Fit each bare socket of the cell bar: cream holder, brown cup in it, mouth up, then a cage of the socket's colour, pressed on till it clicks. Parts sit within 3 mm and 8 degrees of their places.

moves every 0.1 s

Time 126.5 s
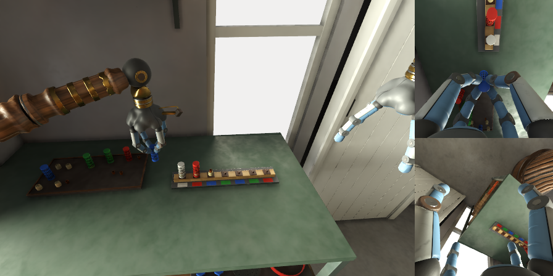C537 R626590363500600500400500510195t500390679i609500679m500609679r391500679e665541269 L453622394500600500576500435020t500520677i519499678m499480678r479500678e371568330

L553489498
L553490497e538494525
L554491497e540493524
L554493497e542496523
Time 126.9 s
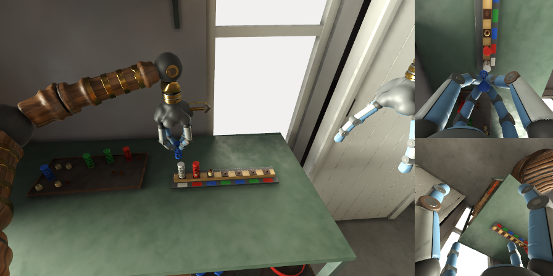C537 R626590363500600500400500510195t500390679i609500679m500609679r391500679e664541268 L477618393500600500576500435020t500520677i519499678m499480678r479500678e387564341

L552498498e543497521
L550507498e543503519
L542517498e536511515
L531527498e526514510
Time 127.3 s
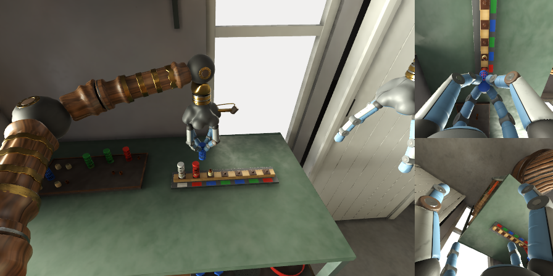C537 R625590363500600500400500510195t500390679i609500679m500609679r391500679e664541268 L498621393500600500576500435020t500520677i519499678m499480678r479500678e404565349

L519530498
L509527499
L503521499
L500514498
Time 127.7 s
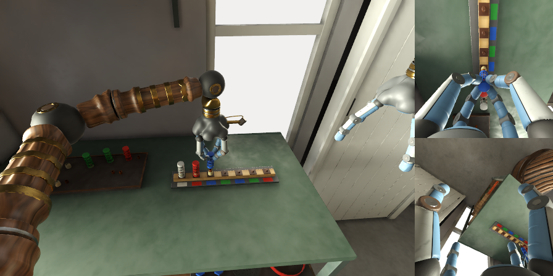C537 R625588363500600500400500510195t500390679i609500679m500609679r391500679e664541268 L505632393500600500576500435020t500520677i519499678m499480678r479500678e409570350

L499507498
L498502499
hold
hold
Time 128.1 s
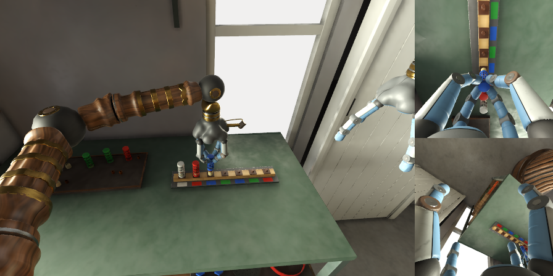C537 R625588363500600500400500510195t500390679i609500679m500609679r391500679e664541268 L505634393501600500576500435020t500520677i519499678m499480678r479500678e409571350

L499499499
hold
hold
Lt499483490i474503483m503526484r527498483
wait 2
